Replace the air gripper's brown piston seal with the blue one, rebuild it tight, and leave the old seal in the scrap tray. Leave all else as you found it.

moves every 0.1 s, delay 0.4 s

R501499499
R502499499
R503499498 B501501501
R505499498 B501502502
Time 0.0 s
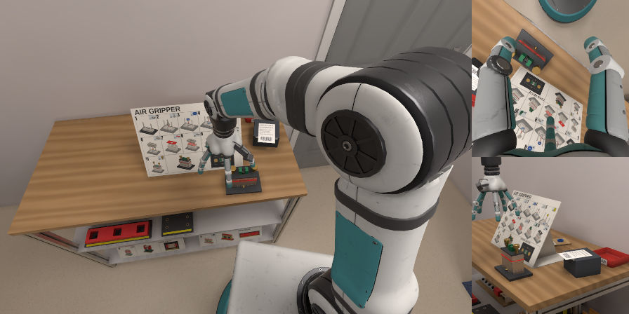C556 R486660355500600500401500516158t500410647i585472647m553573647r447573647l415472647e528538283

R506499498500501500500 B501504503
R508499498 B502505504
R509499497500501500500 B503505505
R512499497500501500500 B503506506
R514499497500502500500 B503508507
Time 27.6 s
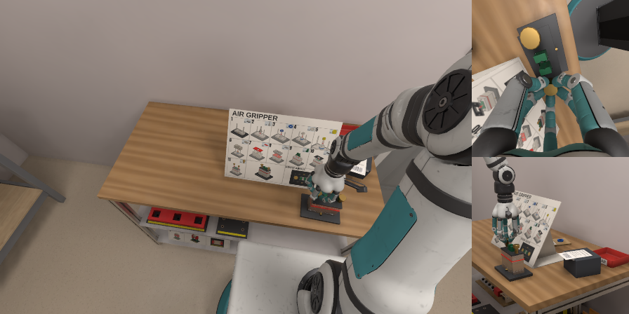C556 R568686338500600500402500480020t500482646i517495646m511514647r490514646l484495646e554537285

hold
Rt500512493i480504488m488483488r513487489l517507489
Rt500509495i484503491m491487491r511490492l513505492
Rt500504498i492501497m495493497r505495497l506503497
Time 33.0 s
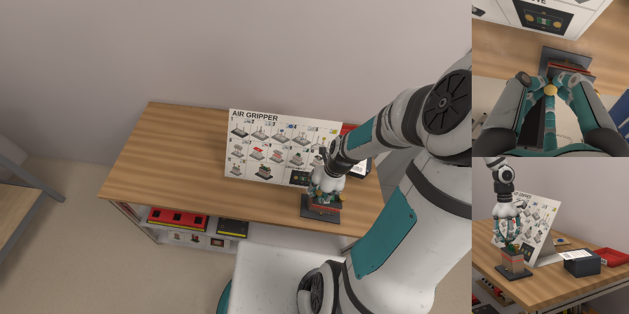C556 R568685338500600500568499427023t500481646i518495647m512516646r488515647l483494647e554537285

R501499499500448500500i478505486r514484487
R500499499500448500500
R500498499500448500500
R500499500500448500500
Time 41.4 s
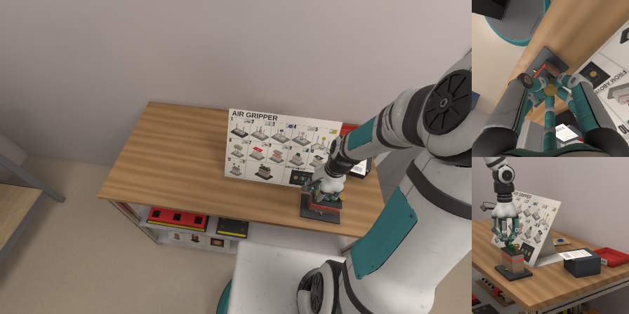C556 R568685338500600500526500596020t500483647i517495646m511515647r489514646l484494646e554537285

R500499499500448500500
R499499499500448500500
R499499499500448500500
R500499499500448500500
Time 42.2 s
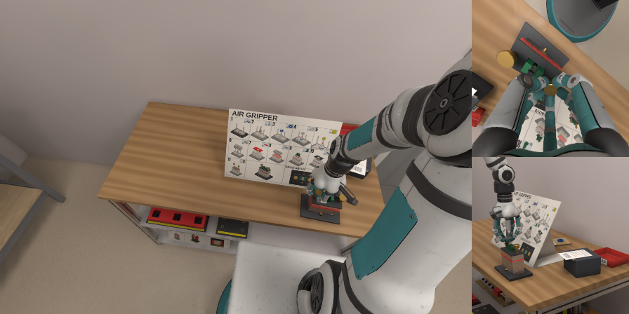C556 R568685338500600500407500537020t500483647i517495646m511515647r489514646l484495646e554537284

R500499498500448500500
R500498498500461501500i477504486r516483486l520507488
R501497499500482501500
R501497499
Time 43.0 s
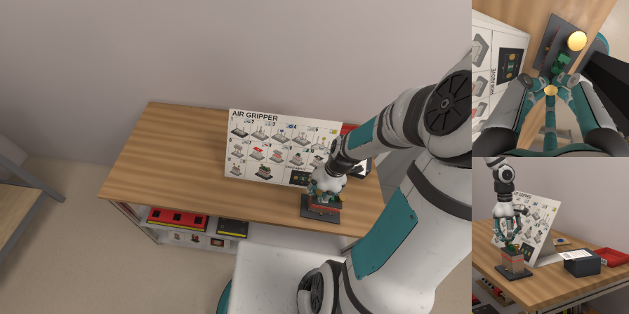C556 R568685338500600500434500425020t500483647i517494646m512515647r490514646l484495646e554537284

R498490500500508500500t500511494i484503491m490487491r511489491l512504493
R494491502500523500500t500509496i487502493m491489493r509491493l510504495
R490495504500537500500t500508496i488501494m492490494r508492494l508503496
R488498505500545500500t500507497i489501495m492491495r508493495
R488499506500548500500i490501496m493493496r507494496l506502497
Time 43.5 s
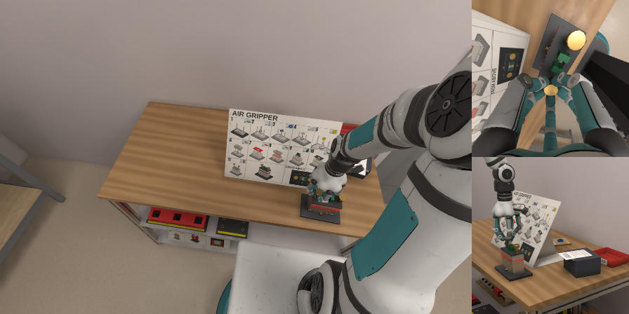C556 R568684338500600500433500426020t500483647i518494646m512515647r490514646l484495646e553537283

R488500506500549500500t500506497i491501496
R487501506500549500500r506494495l505502497
R487503506500550500500l505501497
R487506506500550500500i491501496m493493496r505495496
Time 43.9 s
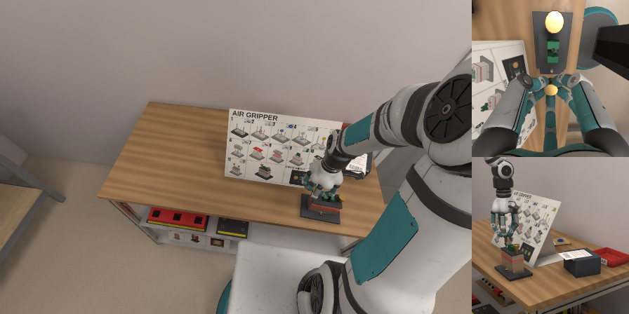C556 R564681340500600500403500474021t500482647i518494647m512515647r490515647l484495647e551536282

R488511505500549500500i492501496m494494496l505501498
R488517505501549500500
R488522506501549500500t501506498
R487531506500549501500t501506498
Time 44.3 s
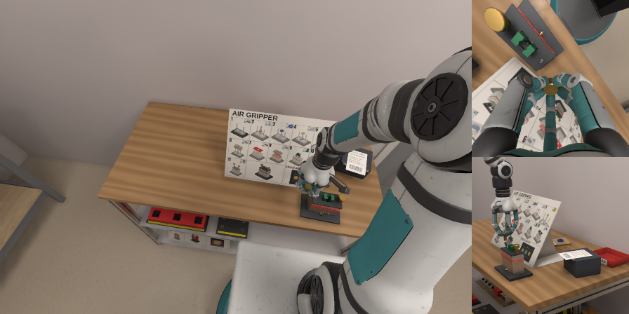C556 R559682343500600500407500537021t500482647i518494647m512515647r490515646l483495646e550537284

R488538505500548501500
R489539504501543500500
R491534503501536500500
R495525502501523500500
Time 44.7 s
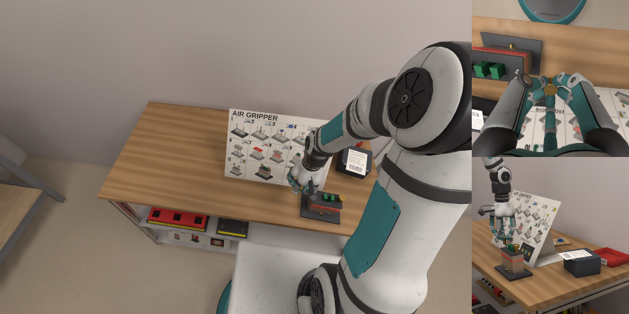C556 R553689346501600500455500589021t500482647i518494647m512515647r489515646l483494647e549540292

R499517500501510501500
R500508499500503501500
hold
hold
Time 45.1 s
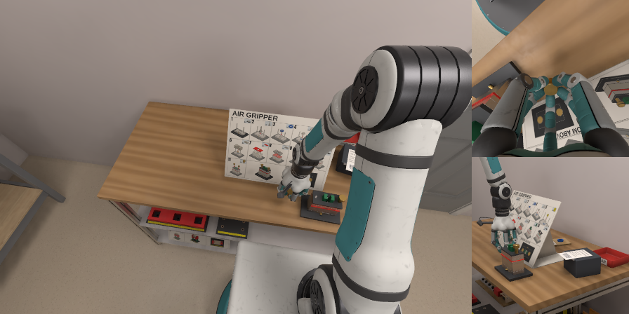C556 R548707348500600500521500598021t500482648i518494647m512515647r489515646l483494647e547551309

R501500499t501504498i494501497m495496497r504496498l504501498
Rt500501499i498501499m498498499r501499499l501500499
Rt500499500i501500500m501500500r500501500l499500500
R501498499m501500500
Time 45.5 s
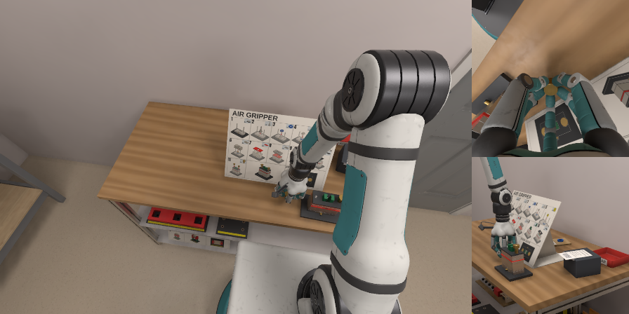C556 R547710349500600499526501596021t500482648i518494647m512515647r489515646l483494647e547553311

R501492499t500499500i501499500m501501500r500501500l499500500
R501484499t500499500
R500472499t500497500i503499500m501503500r498502500l497499500
R501462498t500493500i506498500m503505500r496505500l494498500
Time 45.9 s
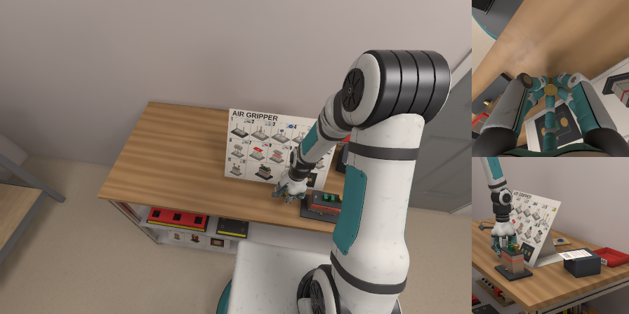C556 R547710349500600500526501597023t500481648i519494647m512516647r488516647l482494647e547553311

R502450498500502500500t500493499i507498500m503505499r495506500l493498500
R504442498500507500500i504499500r497504500l495498500
R509444496500517500500
R515453494500528500500
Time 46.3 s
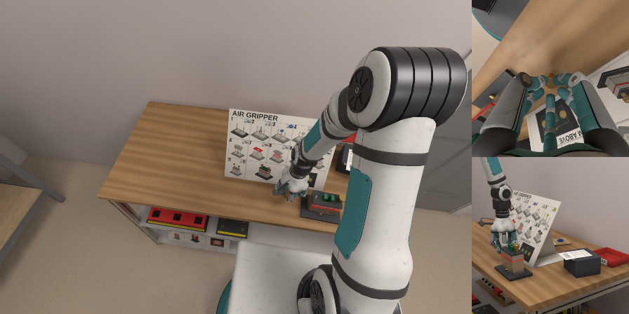C556 R547702348500600500526500597027t500478648i521493647m513518647r488517647l480494647e547546302

R521472492499541500500
R526488491499551500500t500501500
R529498490499555500500
R529501489500557500500
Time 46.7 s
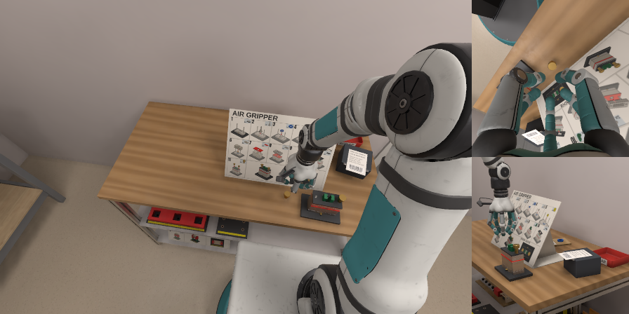C556 R549681348500600501538500593038t500472647i526492647m516521646r484522647l475492647e547538286

R529502489500557499500
R529502489500557499500
R529503489500557500500
R529504489500557500500
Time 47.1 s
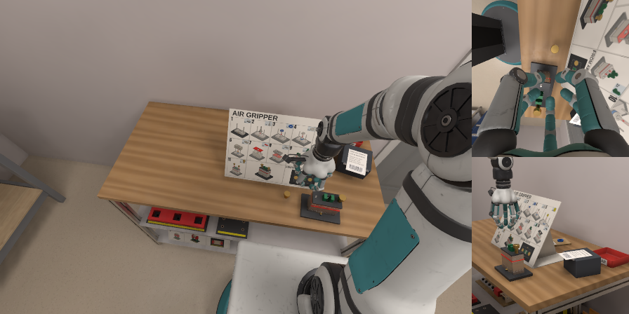C556 R559674345500600500588500547038t500473647i526492647m516522646r484522647l474492647e549535278

R529503489500557499500
R528503489500557499500
R527503489500555500500
R525502490500550500500
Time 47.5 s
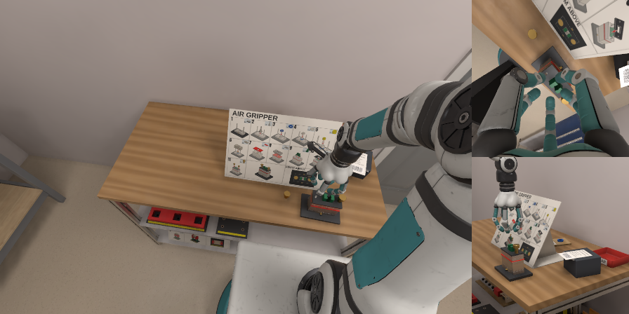C556 R573676340499600500589501455038t500473647i526492647m516522646r484522647l474492647e554535277

R519501492500538499500
R512501495499524499500
R505501497499511500500
R502500499500503500500
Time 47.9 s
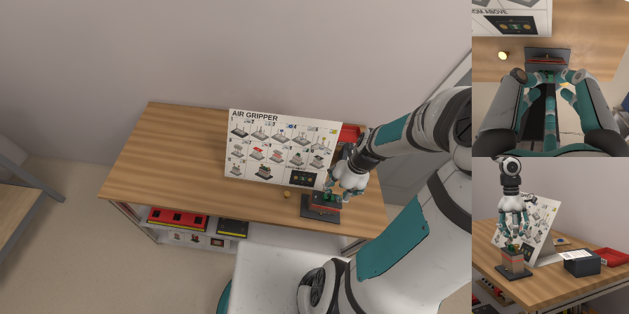C556 R583677336499600500536501407038t500473647i526492647m516522646r484522647l474492647e557535277

hold
hold
R500504499
R500509499
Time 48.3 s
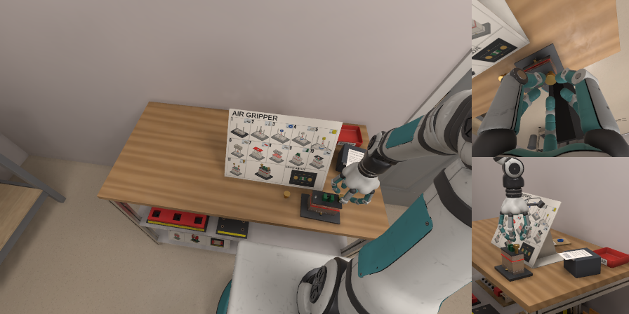C556 R589678334499600500496500400038t500473647i526492647m516522646r484522647l474492647e559536278

R500513500
R500515500
R500513499
R500510499
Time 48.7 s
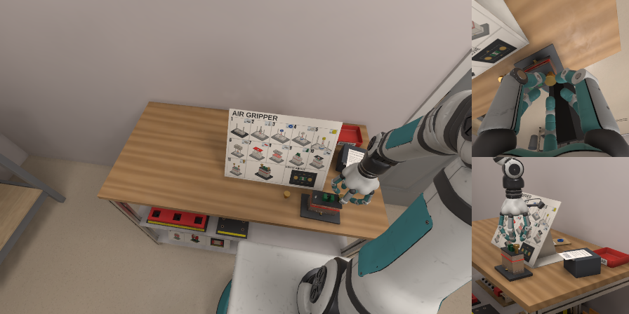C556 R589679334500600500496500400038t500473647i526492647m516522646r484522647l474492647e559536278

R500505499
hold
hold
hold
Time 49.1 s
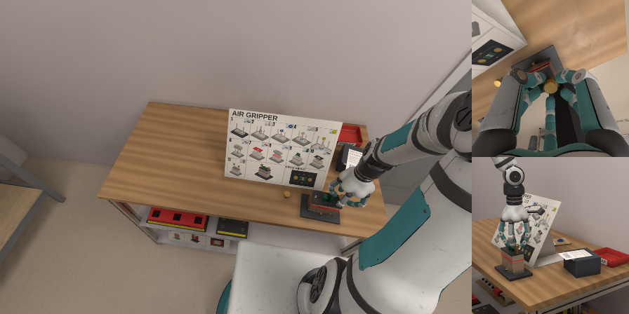C556 R589685334500600500496500400038t500473647i526492647m516522646r484522647l474492647e561538283

R501499499500499500500t500504500i496501500m498498500r502497500l504501500
R501499499500498500500t500506500i494502500m497496500r503496500l505502500
R500500499500498500500r503496500l505502500
R500500499500496500500t500506500i494502500m497496500r503495500l505502500
R500499499500487500500t500506500i494502500m497496500r503495500l505502500
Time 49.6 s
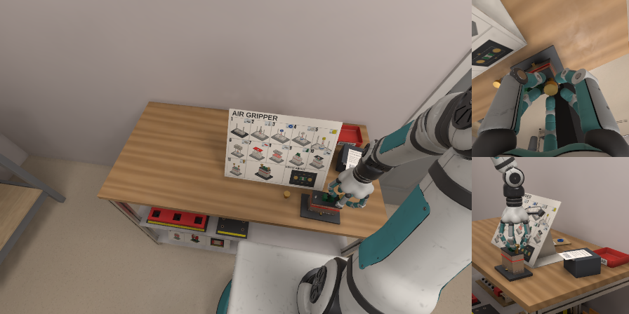C556 R589686334500600500497500400038t500473647i526492647m516522646r484522647l475492647e562538284

R501499499500475500500t500506500i494502500m497496500r503495500l505502500
R500499499500463500500t500501499m497496500r501499499l506502499
R500499499500453500500t500505497i493502496m497495497r505495496l507502496
R500500499500449500500t500511494i485504491m492488492r511488491l515505491
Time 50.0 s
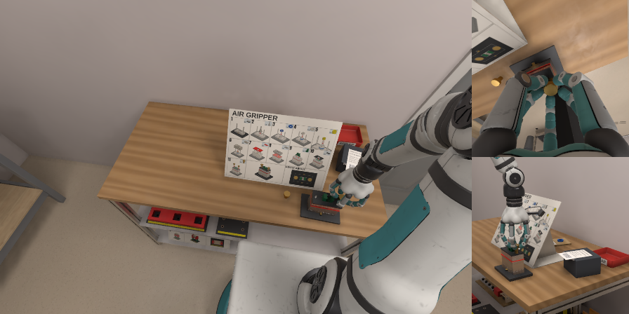C556 R589686334500600500503500400026t500481647i519494647m513518647r487517647l480494647e562539284

R501500499500448500500t500517491i478507485m488482486r515482486l522508485
R501499499500448501500t500517490i477507485m488481486r515481486l522508485
R501499499500447501500
R501498499501447500500l521509486
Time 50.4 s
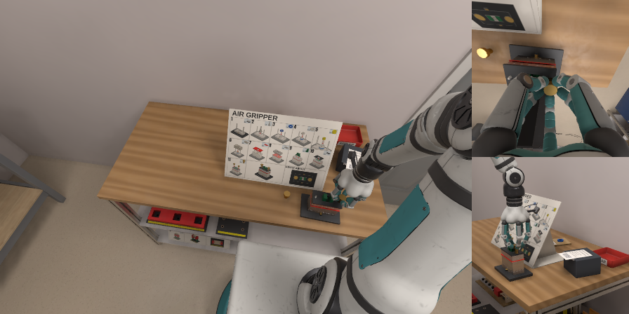C556 R589686334500600500558499418022t500482647i517495648m511516647r488515647l482494647e562538284

R501498499501448500500t500516491i478507486
R501498499500448500500
R501498500500448500500
R501498500500448500500
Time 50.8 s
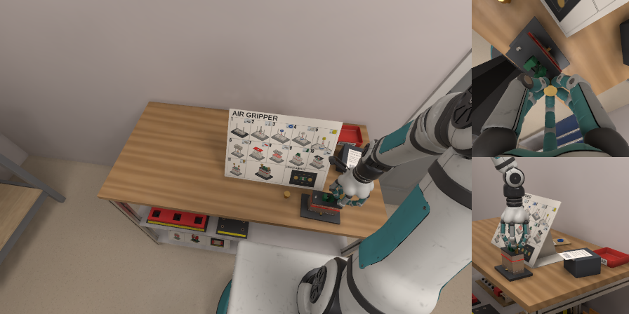C556 R589686334500600499598500482020t500484646i516495647m510515646r488515646l483494646e562539284

R501498500500448500500
R501498500500448500500
R501498500501448500500
R501498500501447500500
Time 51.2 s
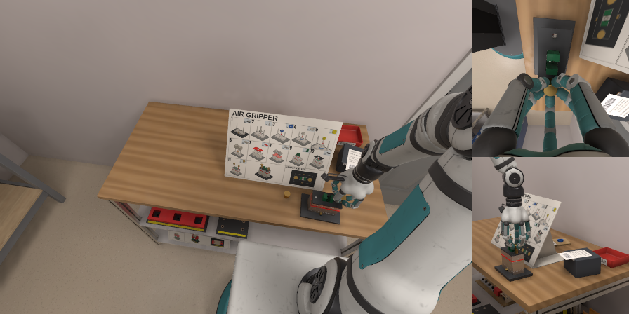C556 R589686334500600500577500564020t500484646i516495647m511515646r489515646l483494646e562538284

R501498501500447500500
R501499501500448500500
R501498501500448500500
R500498501500448500500
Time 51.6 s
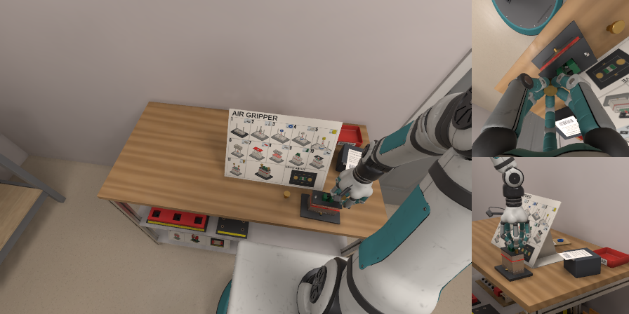C556 R589686334500600500520500598020t500484646i516495647m511515646r489515646l483494646e562538284

R500499501501448500500m489482487r513482487l521510486
R500498500501448500500
R500498500500448500500
R500499500500448500500
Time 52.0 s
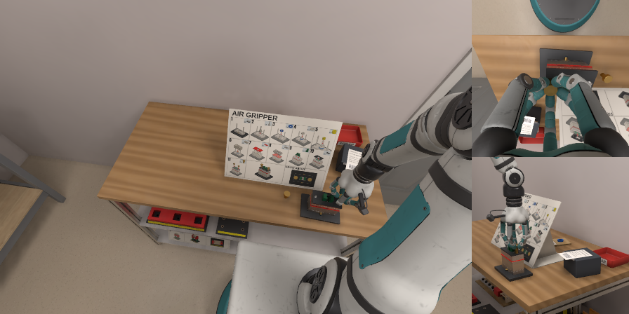C556 R589686334500600499446500584020t500483647i516494647m511515646r489515646l483494646e562538284

R499498500500448500500
R499498500500447500500
R499499500500448500500
R499499500500461500500
